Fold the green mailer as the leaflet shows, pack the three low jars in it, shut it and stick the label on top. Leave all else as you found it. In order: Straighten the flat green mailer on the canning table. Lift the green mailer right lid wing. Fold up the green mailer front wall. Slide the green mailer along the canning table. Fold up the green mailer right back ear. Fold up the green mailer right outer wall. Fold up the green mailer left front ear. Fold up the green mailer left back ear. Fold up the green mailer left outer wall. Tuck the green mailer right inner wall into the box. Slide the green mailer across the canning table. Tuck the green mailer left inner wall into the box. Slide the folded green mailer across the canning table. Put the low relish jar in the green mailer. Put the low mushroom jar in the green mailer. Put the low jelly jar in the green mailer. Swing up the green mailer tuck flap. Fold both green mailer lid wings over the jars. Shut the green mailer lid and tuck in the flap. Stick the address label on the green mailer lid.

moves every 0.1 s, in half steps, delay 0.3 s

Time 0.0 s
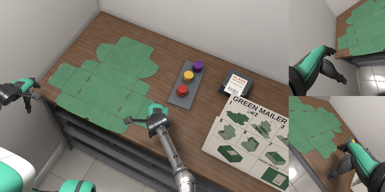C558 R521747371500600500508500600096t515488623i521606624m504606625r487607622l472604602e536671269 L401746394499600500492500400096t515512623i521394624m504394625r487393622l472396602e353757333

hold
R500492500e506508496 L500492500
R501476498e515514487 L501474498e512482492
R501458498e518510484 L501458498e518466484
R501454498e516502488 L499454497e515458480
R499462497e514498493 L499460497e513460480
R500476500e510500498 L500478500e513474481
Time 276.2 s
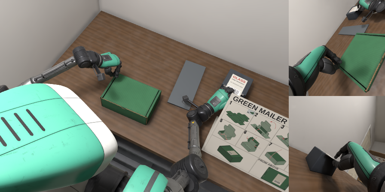C558 R612760419574544551536410525000t515537625i516556626m506543574r490540566l478539559e549723314 L481748426508600506418509443000t514457622i524451625m506450625r490458560l478460555e383721375

R502496501t501507497i502492497m500500498r500500498l501500499 Li500501500
R502492501t501513495i502488495m500500497r501500497l501500497
R500484500t501515494i501490495m500500497
R500476500m500500497r500500497l501501497
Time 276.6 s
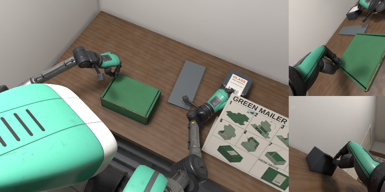C558 R612760419574544551536410525000t515538625i517553626m506543574r490540566l478539559e549723314 L481748426508600506418509443000t514458622i524451625m506450625r490458560l478460555e383721375

R498468499m500500497r500500497
R498460499t501510496i502489495m500500497r500500497l500500498
R498452499m500500497r500500497l500500498
R499446502t502508497i502488495m500500497l500500498
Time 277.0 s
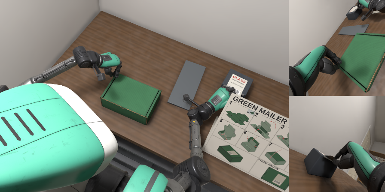C558 R612756419574544551536410525000t515542623i516552625m506543570r490540562l479540556e552723311 L481748427508600506418509443000t514458622i524451625m506450625r490458560l478460555e383721375

R499444502m500500497r500501497l500501498
R489448500
R475456498m500500497l500501498
R450468495499500497500m500501498r499501499
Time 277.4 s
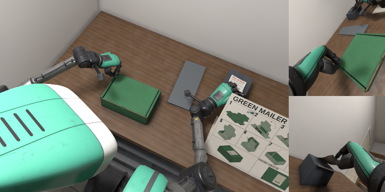C558 R612746419574544550536410525000t515542623i517552625m506544567r490540559l479540553e556722306 L481748426508600506418509444000t514458622i524451625m506450625r490458560l478460555e383721375

R422480494500498496500
R406490491e492516483
R399492491499498497500m500501499r500501499l500501500
R397494492497498497500
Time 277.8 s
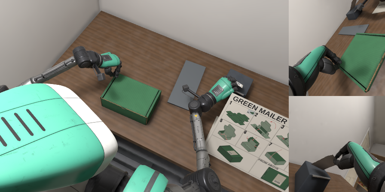C558 R604738418574544550536410526000t515542623i517552625m506544564r490541557l478541551e557724301 L481748426508600506418509443000t514458622i524451625m506450625r490458560l478460555e383721375

R395496491
R395496491500498496500
R397494492 Lt499499500
R397494492499498497500e472518509
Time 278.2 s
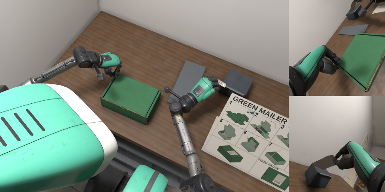C558 R582737415574543551534410527000t515542623i517552625m506545563r490542556l478542551e553729299 L481748426508600506418509443000t514458622i524451625m506450625r490458560l478460555e383721375

R395494491499498497500e470516513
R397494492500498496500e465516515 Lm500502499
R397494492499498497500
R397494490497498497500
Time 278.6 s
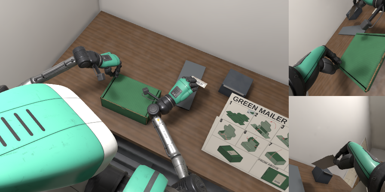C558 R560736413575542552531409528000t515542623i517552625m506545563r490542556l478542551e547733301 L481748426508600506418509443000t514457622i524451625m506449625r490458560l478460555e383722375

R395494491
R395494491499498497500
R397496490499498497500 Lt499500500
R397496490499498497500e448506523
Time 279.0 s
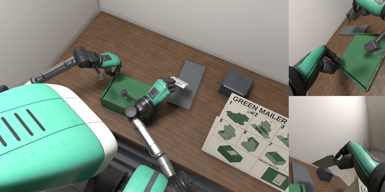C558 R538734411575541552529409530000t515542623i517552625m506545563r490542556l478542551e537737304 L481748426508600506418509443000t514457622i524451625m506450625r490458560l478460555e383721375

R397494492499498497500e445504526
R397492492499498497500e441502524
R397494490499498497500e440498526
R427496492e462494522
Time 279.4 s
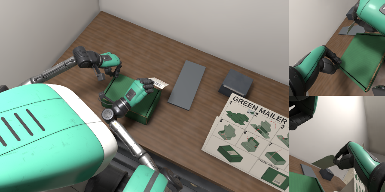C558 R515734408575540553527409531000t515542623i517552625m506545563r490542556l478542551e526738308 L481748426508600506418509443000t514457622i524451625m506450625r490458560l478460555e383721375

R470498498
R497500501498500499500
hold
hold
